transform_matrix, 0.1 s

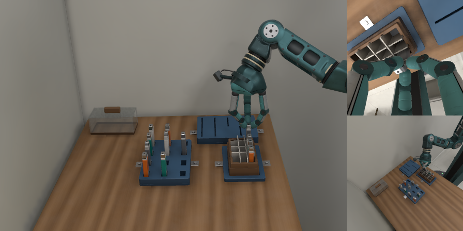R 349 143 100, -4 4 -100, -27 -96 -3, 8, tips 0 -12 151, 10 6 151, -12 7 151. Base. Camera -398 1017 686, 69 -57 -44, -66 -75 -6
matrix: 0.962 -0.269 -0.039 0.349 -0.268 -0.963 0.037 0.143 -0.048 -0.025 -0.999 0.100; gripper: 0.008; thumb: 0.000 -0.012 0.151; index: 0.010 0.006 0.151; middle: -0.012 0.007 0.151
base: 0.000 0.000 0.000

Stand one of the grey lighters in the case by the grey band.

matrix: 0.963 -0.269 -0.034 0.350 -0.267 -0.963 0.039 0.143 -0.044 -0.028 -0.999 0.087; gripper: 0.000; thumb: -0.001 0.002 0.143; index: -0.006 -0.003 0.142; middle: 0.005 -0.006 0.139
